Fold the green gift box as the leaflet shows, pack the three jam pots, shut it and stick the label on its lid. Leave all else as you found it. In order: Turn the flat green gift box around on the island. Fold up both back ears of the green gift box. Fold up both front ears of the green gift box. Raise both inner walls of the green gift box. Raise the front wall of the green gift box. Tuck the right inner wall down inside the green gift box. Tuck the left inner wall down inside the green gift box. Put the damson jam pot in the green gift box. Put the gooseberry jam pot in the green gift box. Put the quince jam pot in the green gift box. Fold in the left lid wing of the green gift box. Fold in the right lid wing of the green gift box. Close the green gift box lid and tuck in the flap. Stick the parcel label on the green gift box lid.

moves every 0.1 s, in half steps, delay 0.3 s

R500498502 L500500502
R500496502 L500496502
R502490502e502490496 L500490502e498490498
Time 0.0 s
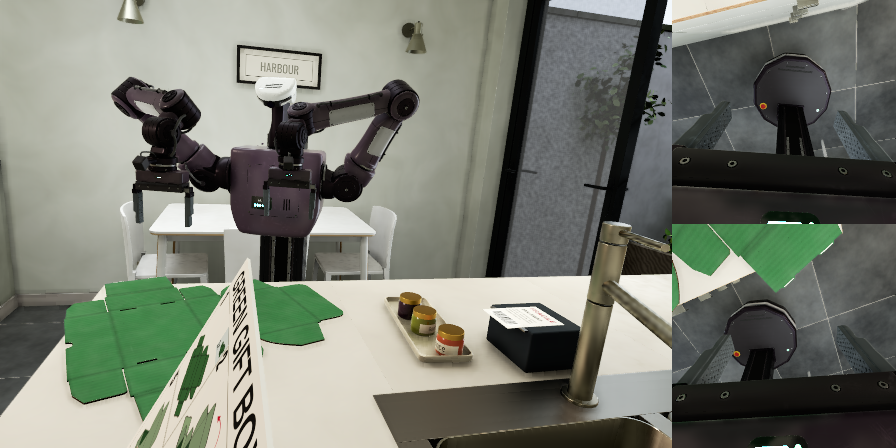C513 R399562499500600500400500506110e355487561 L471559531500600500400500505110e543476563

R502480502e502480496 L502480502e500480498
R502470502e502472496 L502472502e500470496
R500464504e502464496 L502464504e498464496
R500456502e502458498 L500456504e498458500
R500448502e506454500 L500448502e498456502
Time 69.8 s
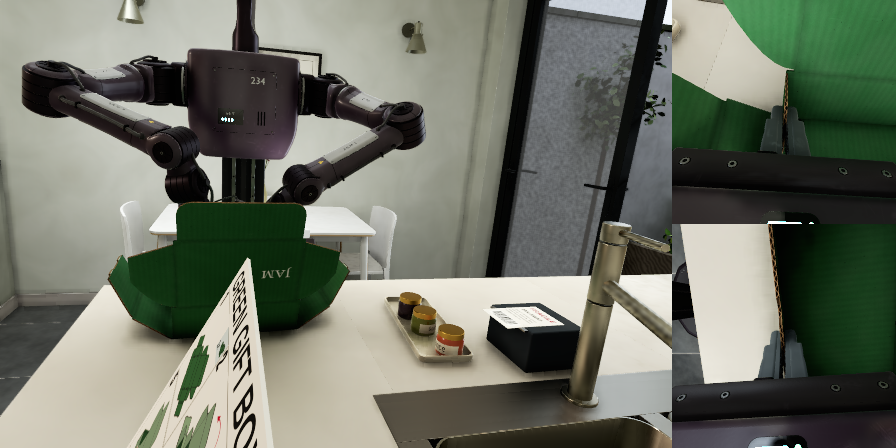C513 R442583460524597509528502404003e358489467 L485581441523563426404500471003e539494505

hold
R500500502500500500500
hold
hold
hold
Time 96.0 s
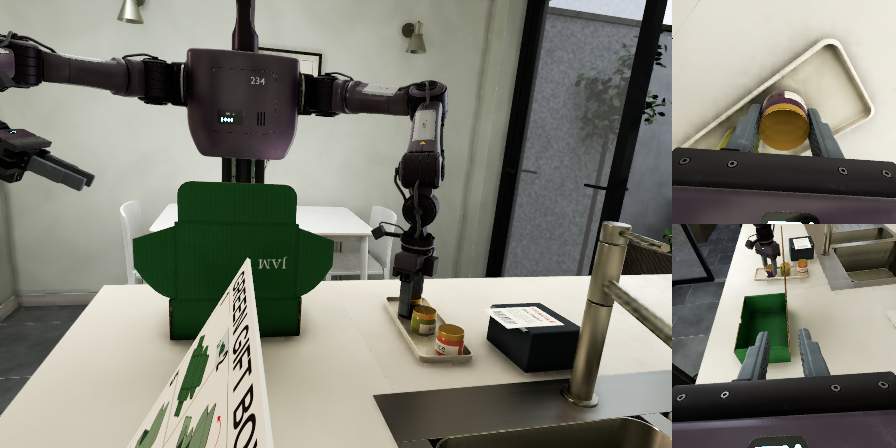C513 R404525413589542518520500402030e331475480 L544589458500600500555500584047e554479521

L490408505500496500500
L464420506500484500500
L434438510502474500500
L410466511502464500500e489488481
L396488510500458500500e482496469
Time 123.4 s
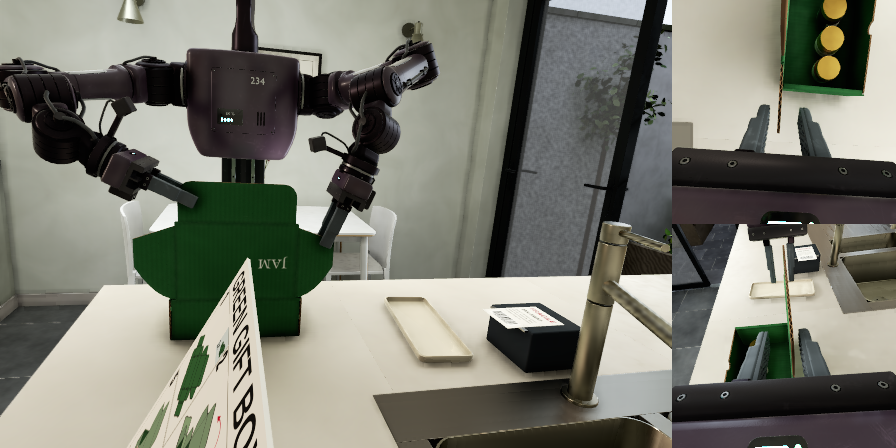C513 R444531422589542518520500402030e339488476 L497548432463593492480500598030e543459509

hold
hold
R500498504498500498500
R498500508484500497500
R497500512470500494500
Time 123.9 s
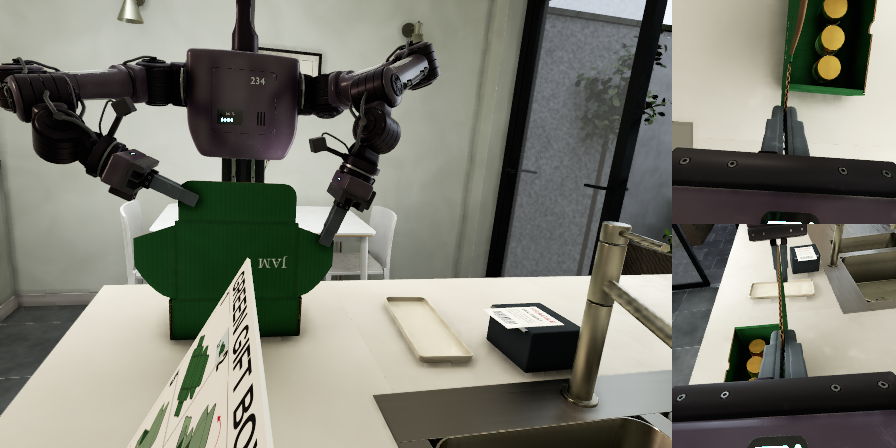C513 R444531422589542518520500402002e339488476 L497549432463593492479500598002e543460509

R497500514463500492500e473502520
R497502514461500492500
R497502514461500492500
R497504512461500492500
R499504512461500492500
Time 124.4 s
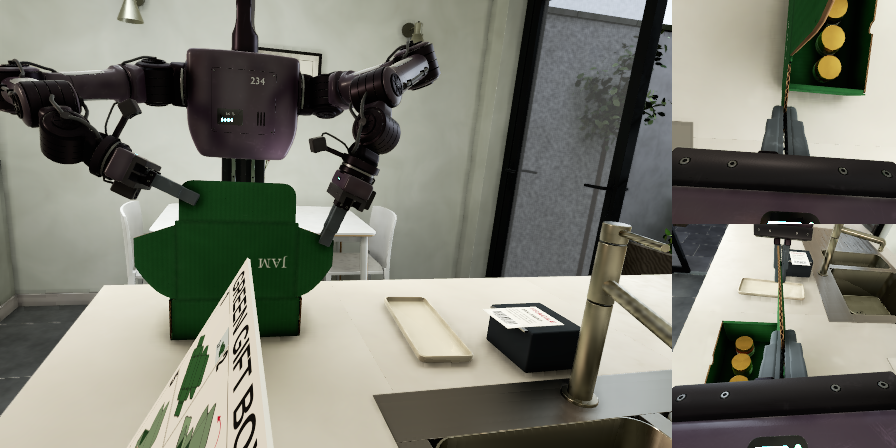C513 R444531424591541509520478404002e334489479 L497549433463593492480501598002e543460509

R499504512461500492500
R499506512461500490500
R499506510461500490500
R499508510461500492500
R499508510461500492500
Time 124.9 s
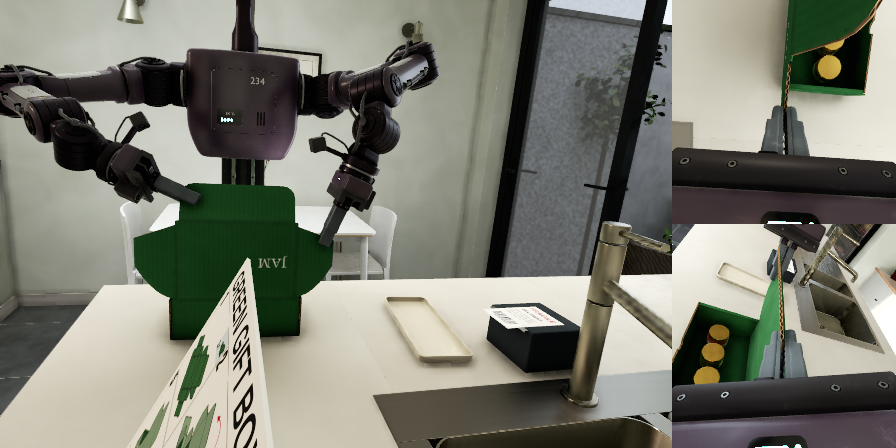C513 R443532426593536496517448416002e327490486 L497549433464593492480501598002e543460509

R499508510461500492500
R498508508461500492500
R498510508461500492500
R498510508461500492500
R498510506461500492500e506512498
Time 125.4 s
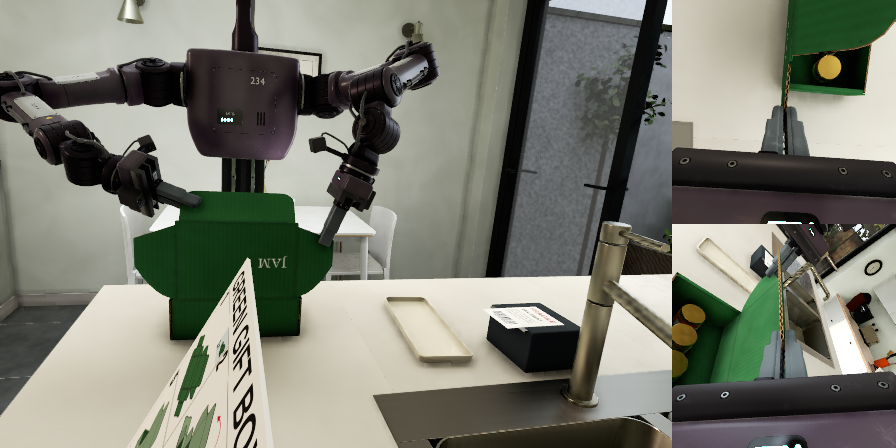C513 R442534429596525484512419443002e323493492 L497549433464593492480501598002e543460509

R500510506461500492500
R500510504461500492500
R500510504463500492500
R500510504463500492500
R500508504468500494500
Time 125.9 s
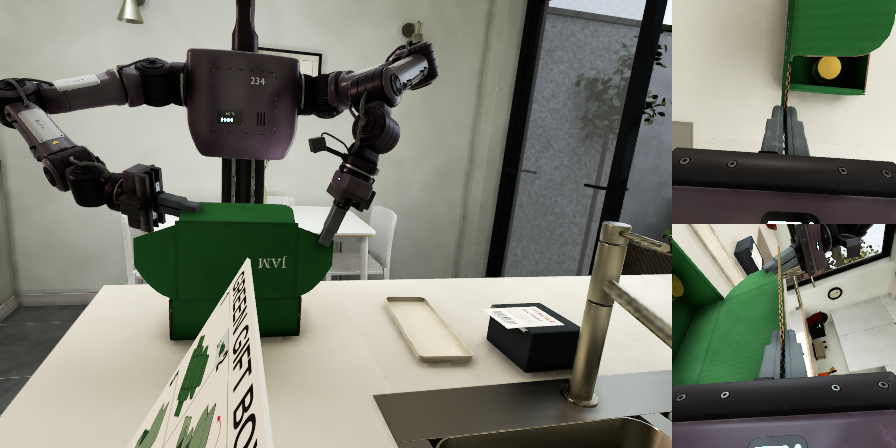C513 R442537430597510478505403476002e322496493 L497549433464593492479501598002e543460509

R500500502494500498500
R500492502520500503500
R500488502534500506500
R500486502537500508500
R502488500537500508500
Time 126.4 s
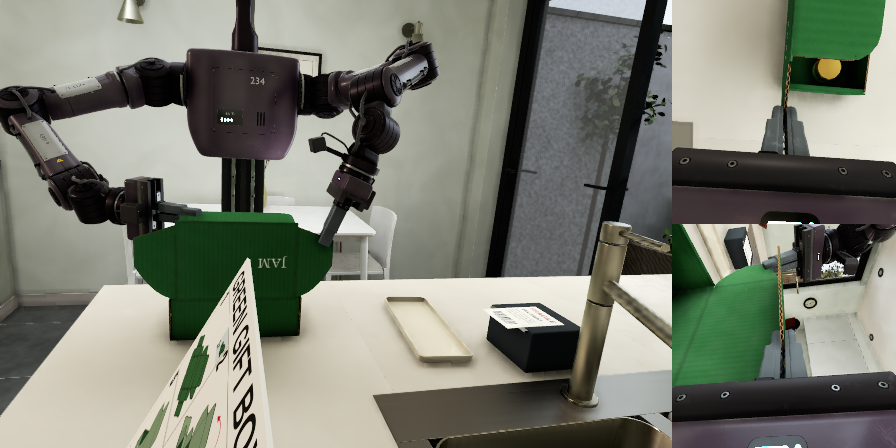C513 R442539430597502477501400495002e324500493 L497549432463593492479501598002e543460509

R502488498534500506500
R502488498536502506500
R502488498534502506500
R500492500520500505500
hold
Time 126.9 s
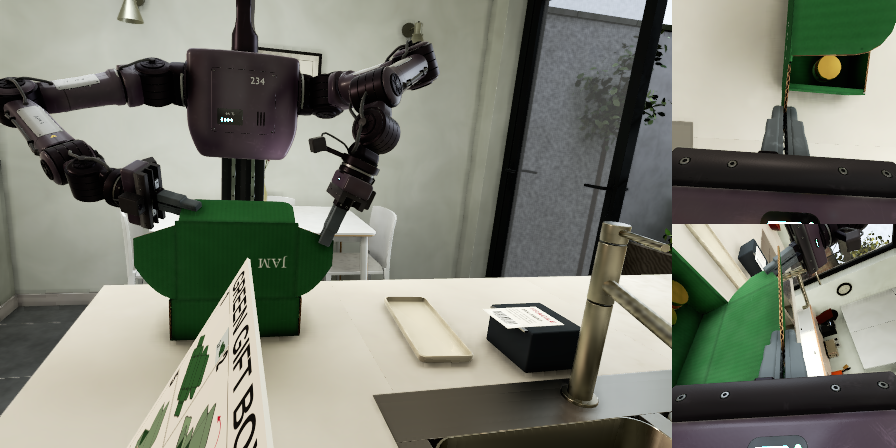C513 R442536430597516480508407464002e322496493 L497549433463593492479500598002e543460509

hold
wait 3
R498498504 L498498502
hold
hold
hold
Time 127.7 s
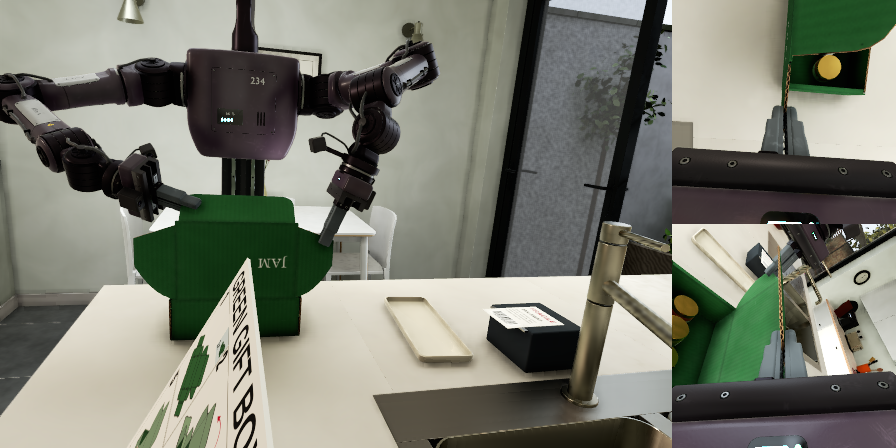C513 R442535429596522483511414449002e322494493 L497549433463593492480501598002e543460509

R500498502500500498528
hold
hold
hold
hold
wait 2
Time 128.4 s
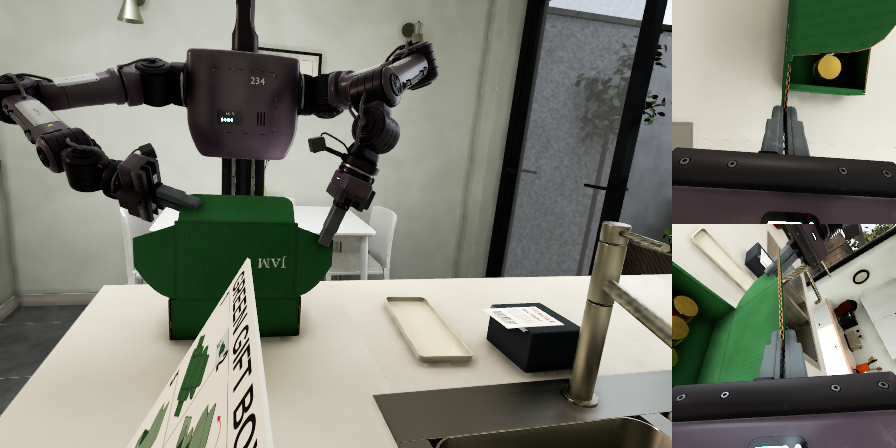C513 R442535429596522483510414449002e322494493 L497549432463593492480500598002e542460509

hold
R484492503508500502500
R456482501522500505500
R438474498533500508500
R436474498535502512500e485466511
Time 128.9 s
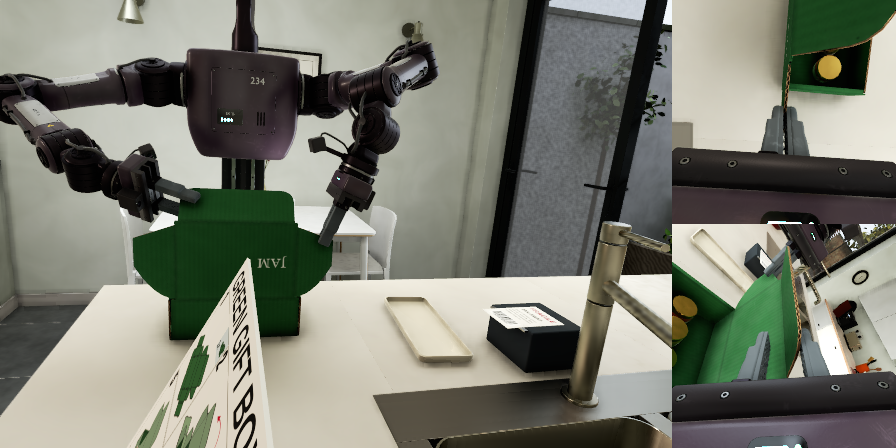C513 R442535429596521483510414449030e322494493 L497549432463593492480500598002e542460509

R450484493533506520500e494466498
R467496488532508528500e507478484
R481508483532510536500e522484467
R487514483530514540500e529480454
R489514483528514542500e539476446
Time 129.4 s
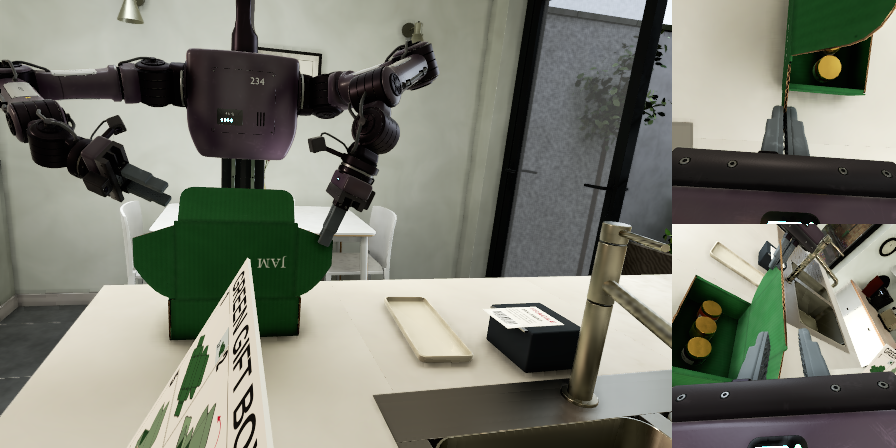C513 R428530427593535488516433428030e317486497 L497549432463593492479500598002e542460509

R489514483529514544500e553478439
R489514483529514546500
R489514485529514546500
R489516487527514545500
R491518488526512543500e595452438
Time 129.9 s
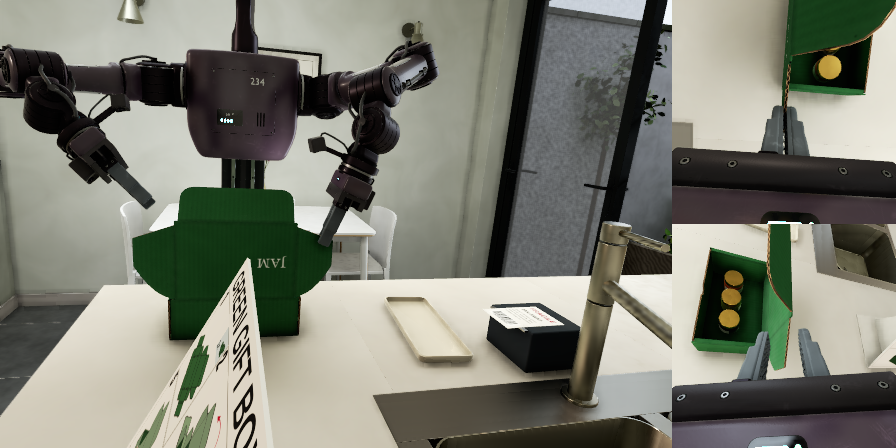C513 R423533422572569493525465410030e325480486 L497549432463593492479500598002e542460509

R498524492522510535500e587454451
R508534498511506521500e558474471
R514546505e539502482
R516548507500500502500e521516487
R512538507500500500470e518514491
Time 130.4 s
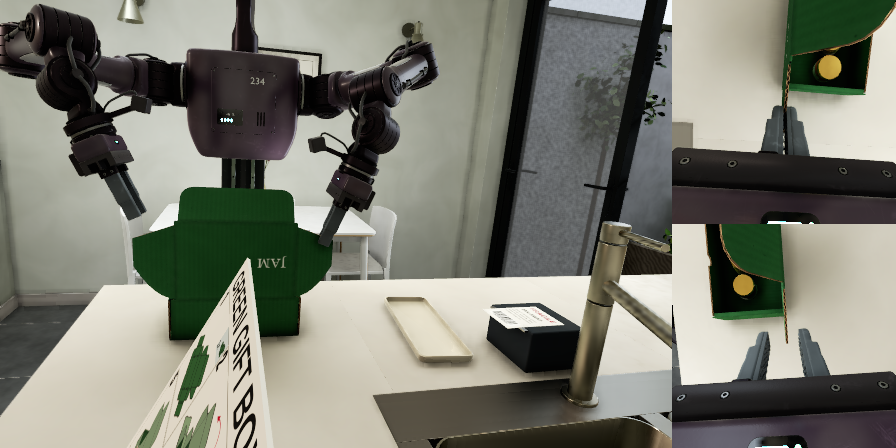C513 R421539417540591506521497402030e346470471 L497549432463593492480500598002e542460509

R506518506 Le492500492
hold
hold
hold
hold
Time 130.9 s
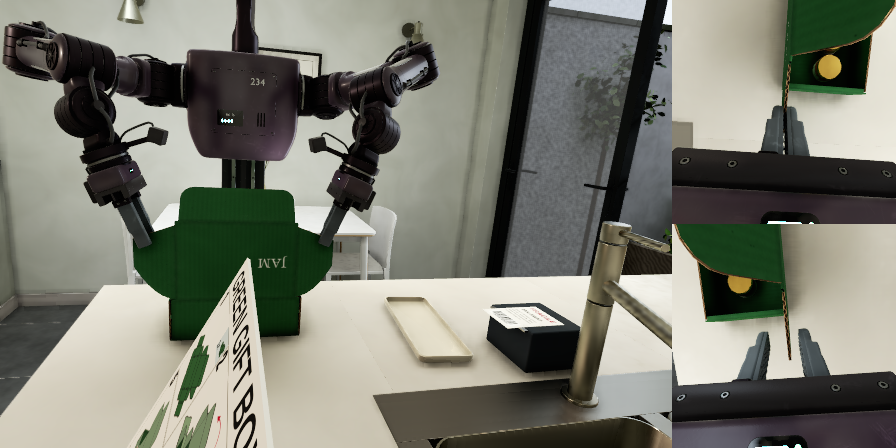C513 R425549418537593508520500402030e350471469 L497549432463593492479500598002e542459509

hold
hold
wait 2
R499498510500516500500 L498498508500484500500
R499498516500532500500 L497498514500468500500
R499498520500538500500 L495498518500462500500
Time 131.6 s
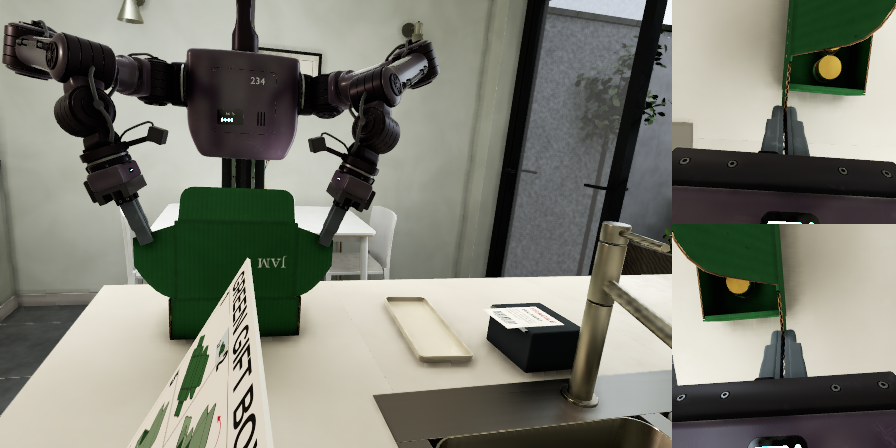C513 R425549418537593508520500402002e350471469 L497549432463593492480500598002e542459509

R499498520500538500500 L493498518500462500500
R501498520500538500500 L493500518500462500500
R503500518500538500500 L493500516500462500500
R505500516502538500500 L491500515500462500500e506502508
R505498516502538500500 L491498513502462500500
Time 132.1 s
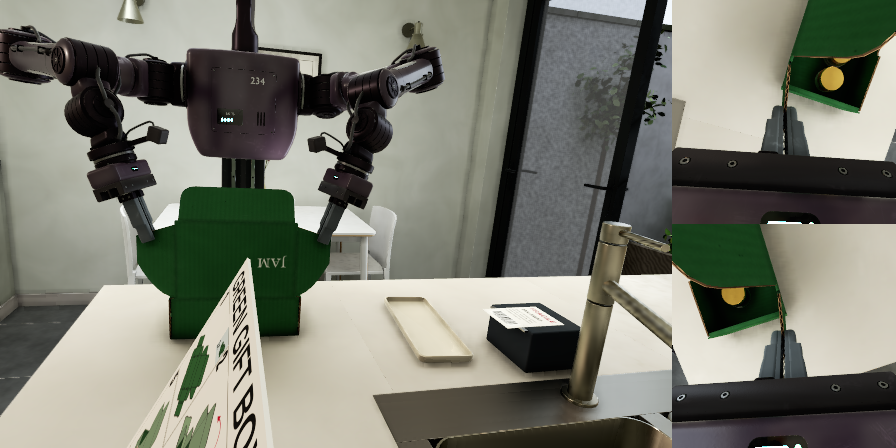C513 R424549421537593497494499400002e343474472 L496549435467593483455501589002e548461514

R505498516500538500500 L489498513502464500500
R507498516500538500500 L489498513500464500500
R507498516500538500500 L489498513500462500500
R509498516502536500500 L487498511502462500500
R509500516502536500500 L486500509502462500500
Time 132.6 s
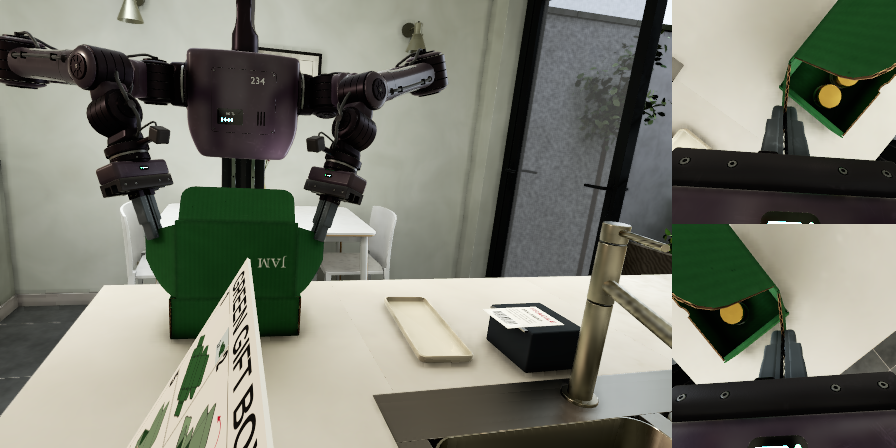C513 R425549425534593484459500409002e339476475 L493549438475593472426500568002e551463518

R511500515500538500500 L486500509500462500500e485496481
R511498513500538500500 L486498509500464500500
R511498513502536500500 L486498509500464500500
R511498511502536500500e531496482 L484500507500462500500
R513500511500538500500e537494480 L484500505500462500500
